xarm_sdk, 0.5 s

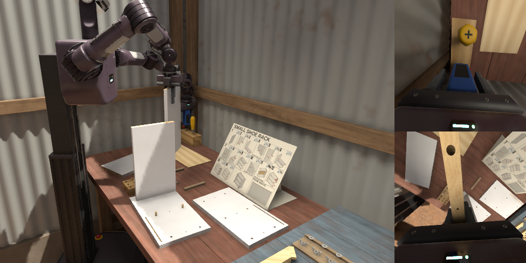R 397 1 421, 0 0 -100, 96 -28 0, 16. L 468 622 158, 0 0 -100, -84 -54 0, 70. Base. Camera 482 -1351 711, 3 95 -31, 100 -3 1
right.set_servo_cartesian([396.9, 0.7, 420.9, 179.9, 0.2, 73.8])
right.set_gripper_position(123)
left.set_servo_cartesian([468.0, 621.5, 158.3, 179.8, -0.2, -57.2])
left.set_gripper_position(541)
base.move(0.0, 0.0, 0.0)

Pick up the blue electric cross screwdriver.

right.set_servo_cartesian([396.9, 1.0, 423.0, 179.9, -0.2, 73.8])
right.set_gripper_position(0)
left.set_servo_cartesian([468.0, 621.1, 158.8, 180.0, 0.1, -57.2])
left.set_gripper_position(121)
base.move(0.1, 0.1, 0.0)
